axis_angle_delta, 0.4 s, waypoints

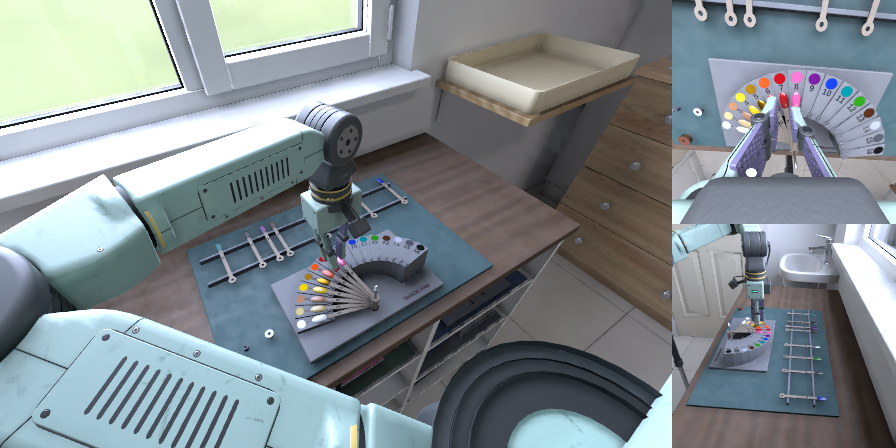R 594 -108 97, 0 0 -100, 0 -100 0, 14. Base. Camera 273 91 546, 60 -38 -70, -57 -82 -3

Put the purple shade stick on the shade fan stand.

position: 14.9 6.3 -2.3; rotation: 0.00 0.04 -1.00 3.5
base: 0.0 0.0 0.0
